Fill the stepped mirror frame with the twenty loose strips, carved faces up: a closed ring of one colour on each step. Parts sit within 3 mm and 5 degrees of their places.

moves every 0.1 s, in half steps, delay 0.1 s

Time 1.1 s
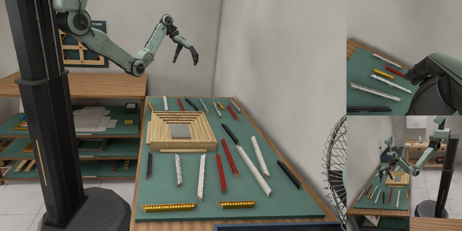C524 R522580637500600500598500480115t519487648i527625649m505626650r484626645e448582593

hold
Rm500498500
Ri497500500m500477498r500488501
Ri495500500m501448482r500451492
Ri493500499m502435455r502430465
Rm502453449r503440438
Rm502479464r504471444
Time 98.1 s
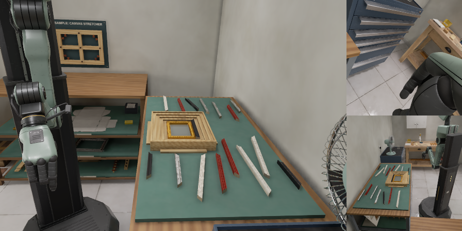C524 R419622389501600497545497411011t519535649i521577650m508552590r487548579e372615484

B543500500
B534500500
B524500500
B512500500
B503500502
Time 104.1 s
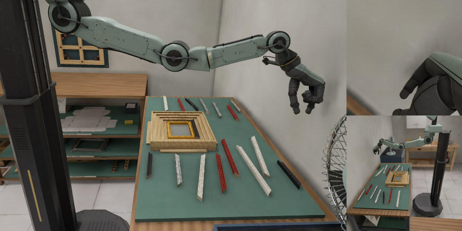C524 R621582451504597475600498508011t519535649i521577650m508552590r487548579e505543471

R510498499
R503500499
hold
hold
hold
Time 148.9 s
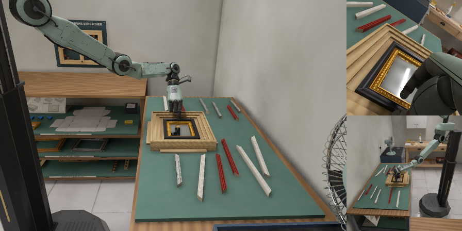C524 R513639560509599496502496400013t520533649i521577650m509553579r487550572e438566539

Rm499501505r500499506
R501498498m500501505r500498505
R500488493502496501500m500500503r500499503
R500480484502492501500m500500503
R500478469500488500500m500500502
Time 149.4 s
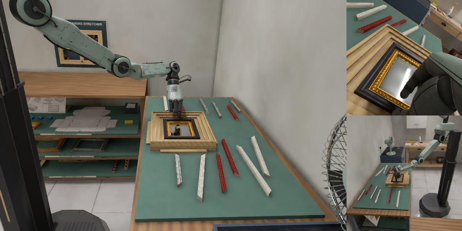C524 R513637559509600497504496400012t520534649i521578650m508552588r487548579e437568538

R499478460499484502500
R498480457499482502500m500500501
R500482453500480500500
R498490441499476502500
R498496426497470501500
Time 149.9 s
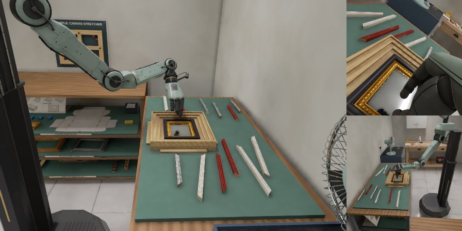C524 R513632548508600498521497402012t520534649i521578650m508552589r487548579e430582528

R497498419497466501500
R497498407499462502500
R499500397499458502500
R499500390499454502500
R497498384497452501500
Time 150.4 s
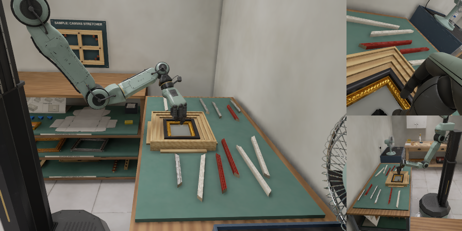C524 R512631523507600500554497416012t520534649i521578650m508552589r487548579e417598509

R497498381497450501500
R497498384497450501500
R498498387497452501500
R498500391497454501500
R498500394497454501500
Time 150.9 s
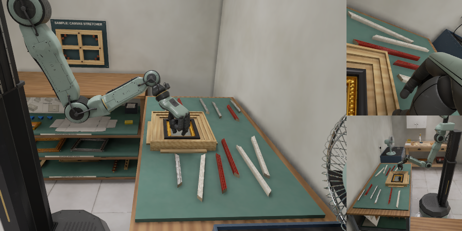C524 R512630491504600502587497450012t520534649i521578650m508552589r487548580e403606490

R497498396497454501500
R497498396496456500500
R497500396496456500500
R497506405497460501500
R498520426498468499500
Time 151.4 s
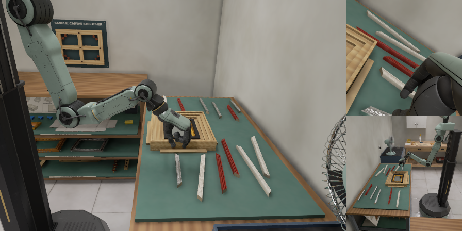C524 R511630462503600501600497491012t520534649i521578650m508552589r487548580e401607479

R498528452498478499500
R499524478
R501516494
hold
hold
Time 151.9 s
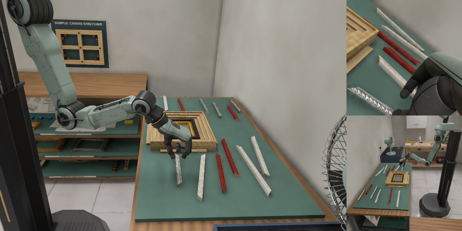C524 R511636453504600501600496504012t520534649i521578650m508552589r487548580e402606474

hold
R500512500
R501526498
R499532497500498500500
R500534496
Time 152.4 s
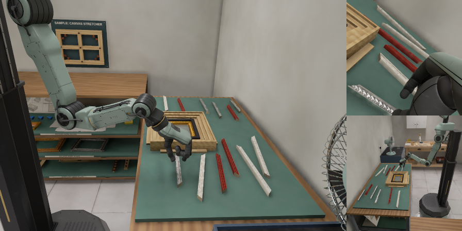C524 R511640453504600500600496504012t520534649i521578650m508552589r487548580e402606474

R500534496
R499530497
R500522500
R500514500
R499508502
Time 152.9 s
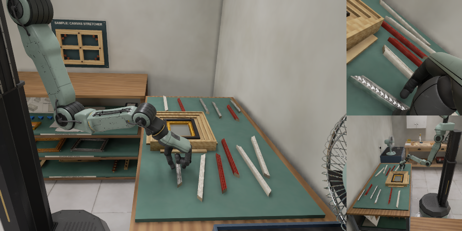C524 R511647452504600501600496505012t520534649i521578650m508552589r487548580e400607475

hold
R500500500
hold
Rt500501500i500499500
Rt500505500i500495500
hold
Ri500495500
Rt500504500i501495500
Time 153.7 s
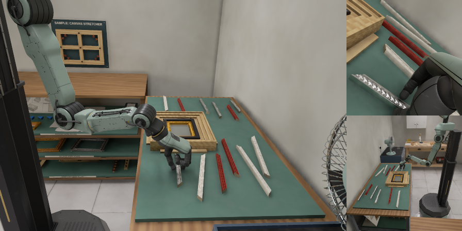C524 R511648452504600500600496505007t520538649i521574650m508552589r487548580e400607475

Rt500501500i500499500
R500500500499500502500t500507498i501493498m500500499r500500499
Rt501513495i502487495m500500496r500500496
Rt501517494i503483494
Rm500500496r500500496
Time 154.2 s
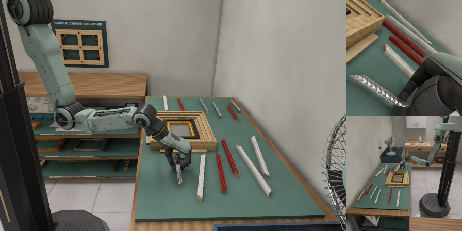C524 R511648452503600500600497505003t520540648i521572650m508552588r487549578e400607475

Rt502517495m500500496r500500497
Ri502484494m500500496r500500497
Rm500500496r500500497
R500498500m500500496r500501497
R500490500
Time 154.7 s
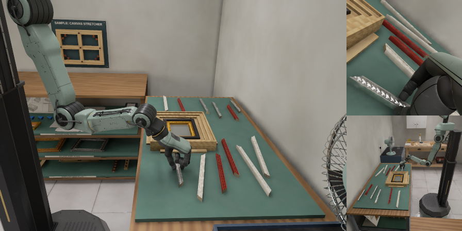C524 R511648452503600500600497505003t519540648i521571650m508553582r487549573e400607475

R500478500m500500497r500501497
R500456500t503517495m500501497r500501497
R501436503500498500500
R501432514500488500500
R504440528500478500500r500502499
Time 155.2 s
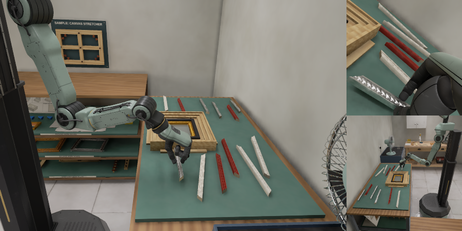C524 R511639452503600500600497505003t520540648i521571650m508554577r487550568e402606474

R507462542500464500500
R508484556502450501500
R508494563502444501500
R509496566502442501500
R508498568502440501500
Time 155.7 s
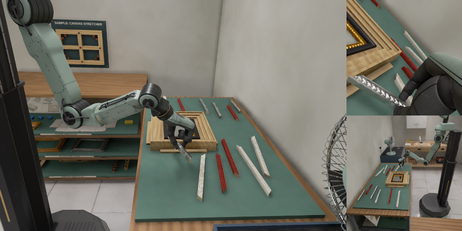C524 R513630465503600501591497542003t520540648i521571650m508554576r487552567e409604473

R508498568502440501500
R508498568502440501500
R508496568502442501500
R507496570503442499500
R508496568503442499500
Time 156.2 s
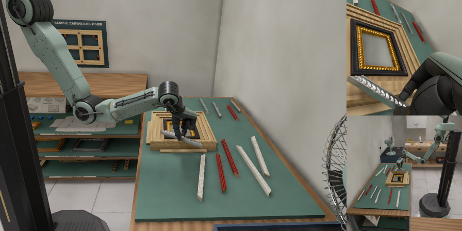C524 R515629484501600502554497584003t520540648i521571650m508554576r487552567e422598473

R509498566500442500500
R508502561500446500500
R506514548502458501500
R503526534502472501500
R501526517500486500500
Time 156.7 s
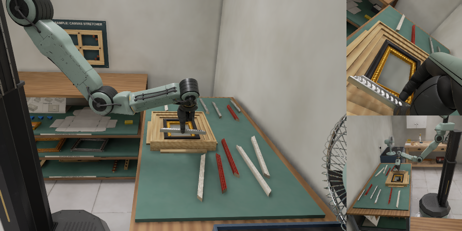C524 R517630500500600503506497600003t520540648i521571650m508554576r487552567e436589477

R500518504
R500508500
hold
hold
R501508498494496499500
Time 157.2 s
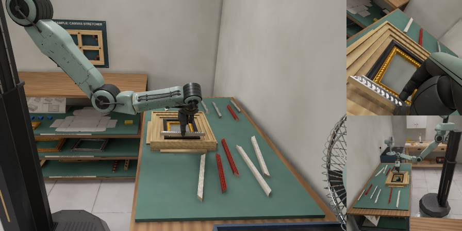C524 R517634503500600503500497600003t520540648i521571650m508554576r487552567e437588478

R501518498487494499500
R502520501487496499500
R501516503
R500514504497500501500
R500512504
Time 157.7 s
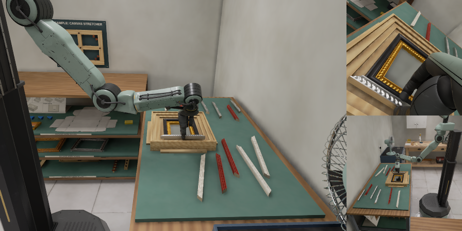C524 R517639503500600495497505600003t520540648i521571650m508554576r487552567e438588480

R500508504
R500504504
R500502504
R500504504
R500504504504500500500
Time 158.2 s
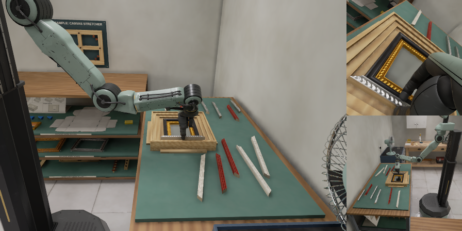C524 R517640504500600495497505600003t520540648i521571650m508554576r487552567e438588481

R499502502510500499500
R501502498512500500500
R504500498512500500500
R502498497509500501500
R498500496506500501500
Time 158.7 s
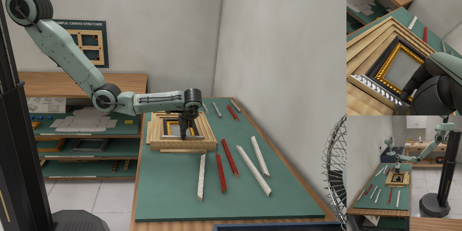C524 R517641504500600503497497600003t520540648i521571650m508554576r487552567e438588479

R497500498
R497500498
Rt504517495m500500499
R501500498
hold
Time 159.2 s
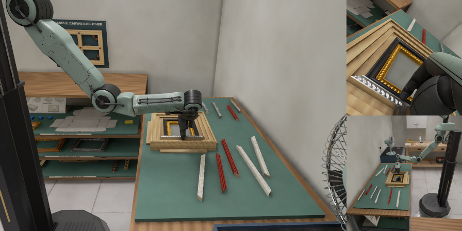C524 R517640504500600505497495600003t520540648i521571650m508554576r487552567e438588478

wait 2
Rt501508498i501492498
Rt500501500i500499500
Rt500499500i500501500
hold
Rt500499500i500500499
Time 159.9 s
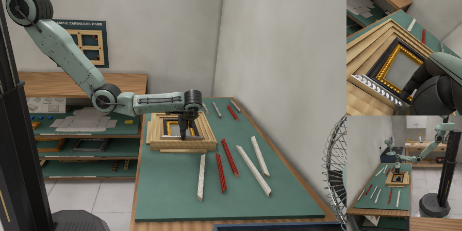C524 R517640504500600505497495600006t520539649i521573650m508554576r487552567e438588478

Ri500501500
Rt500496500i499503500
Rt501495500
hold
Rt501496500
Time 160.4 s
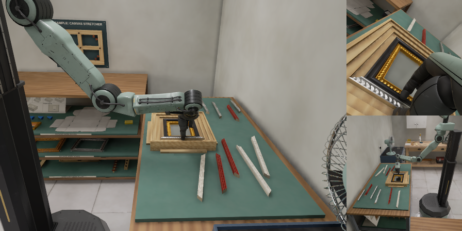C524 R517640504500600505497495600009t520537648i521576650m508554576r487552567e438588478

hold
R501498498t500496501
R501492498
R501486498
R500484500
R499486502t500501500m500500502r500499502
R499490502i500501500m500499506r500497507
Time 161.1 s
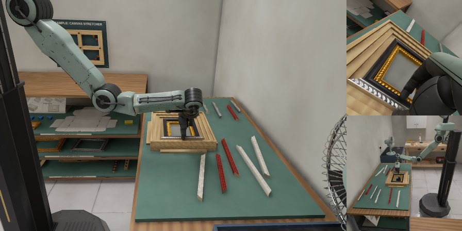C524 R517638504500600505497495600013t520533649i521577650m508554576r487552567e438588478

R500496500m500499505r500497508
Rt499500500m500499509r500498508
Rt499500500m500500505r500499506
Rm500501505
R500494500m500500503r500500502
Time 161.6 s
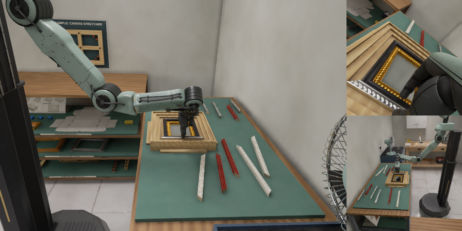C524 R517637504500600505497495600012t520534649i521578650m508552585r487549577e438588478

R500484500m500500503r500500501
R500474500
R498470499m499500502
R494476499500508500500
R489486496500518500500
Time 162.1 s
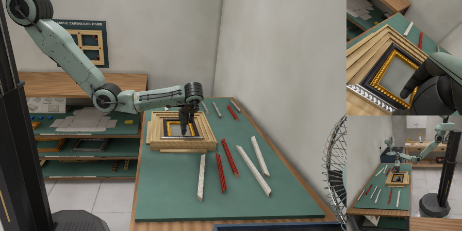C524 R517632504500600505497495600012t519534649i521578650m508552588r487548579e439587478

R480492490500530500500
R472492488500544500500
R464490486500552500500
R461490483500558500500
R462490482499560502500
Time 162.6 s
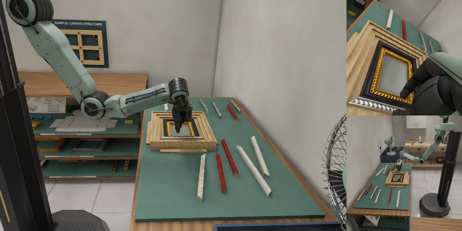C524 R511629501502600505530495595012t519534649i521578650m508552589r487548579e424597478

R464490483499558502500
R463490485500558500500
R463490485500558500500
R463490485499558502500
R461490483499560502500
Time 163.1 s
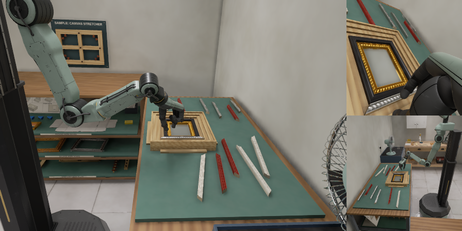C524 R501625496504600503577495564012t519534649i521578650m508552589r487548579e402607481

R464490483499558502500
R465490484497556501500
R469492486497548501500
R477494491500536500500
R487496494500522500500
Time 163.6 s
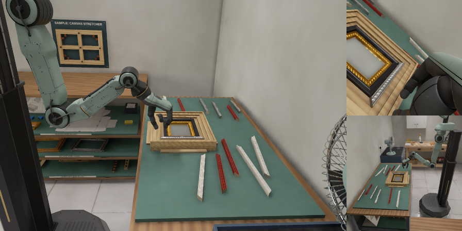C524 R491623491504600501599496516012t519534649i521578650m508552589r487548579e386610484

R495500497499508502500
R500502500499502502500
hold
R499500502
hold
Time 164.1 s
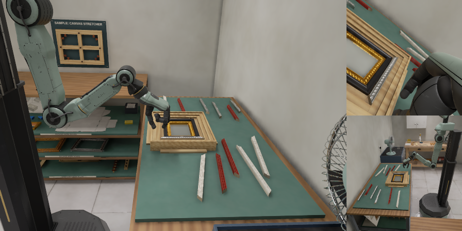C524 R489622490504600500600496505012t519534649i521578650m508552589r487548579e383610484

hold
B500500501
B500500505
B500500510
B500500516
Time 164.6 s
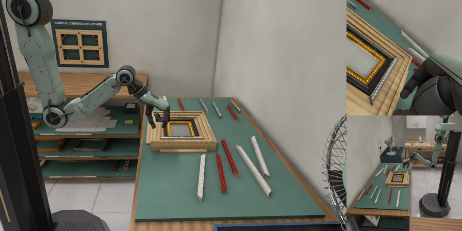C524 R489622492504600500600496506012t519534649i521578650m508552589r487548579e383610485

B500500520
B500500525
B500500530
B500500535
B500500539
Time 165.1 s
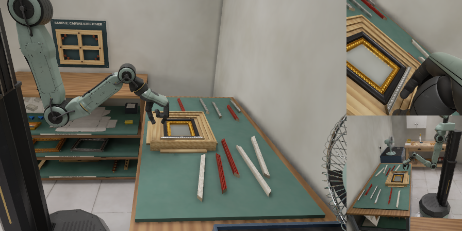C524 R488622504504600501599496516012t519534649i521578650m508552589r487548579e383610487

R501500503 B500500543
B500500547
B500500551
B500500555
B500500558
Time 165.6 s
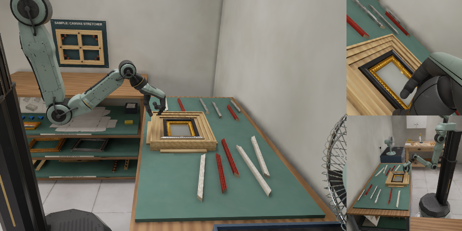C524 R482622528503600501594496533012t519534649i521578650m508552589r487548579e382610492

B500500560
B500500562
B500500565
B500500567
B500500568
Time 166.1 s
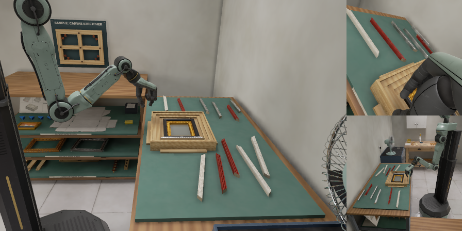C524 R468622557503600502584496554012t519534649i521578650m508552589r487548579e379610498

B500500569
B500500569
B500500570
B500500569
B500500569
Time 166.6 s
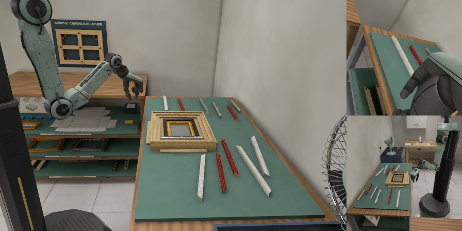C524 R444622585502600503566496575012t519534649i521578650m508552589r487548579e375610505

B500500568
B500500567
R498500499 B500500565
B500500563
B500500561
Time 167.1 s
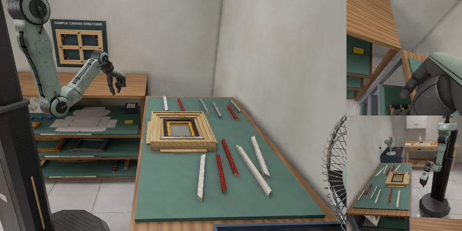C524 R415622604502600503545496589012t519534649i521578650m508552589r487548579e368610509

B500500558
B500500554
B500500551
B500500548
B500500544
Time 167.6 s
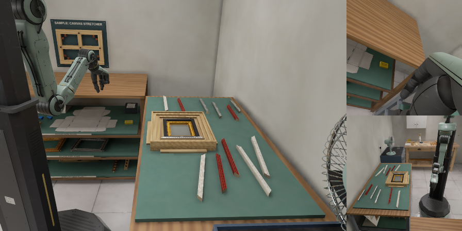C524 R388622614501600503525496597012t519534649i521578650m508552589r487548579e362610511

R502498501 B500500539
B500500535
B500500531
B500500526
R501500498 B500500521
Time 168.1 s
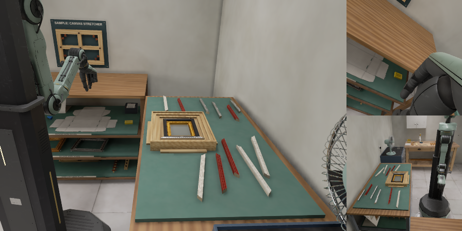C524 R370622618501600504512496599012t519534649i521578650m508552589r487548579e358610513

B500500516
R503500499 B500500510
B500500505
B503500502
B511500500
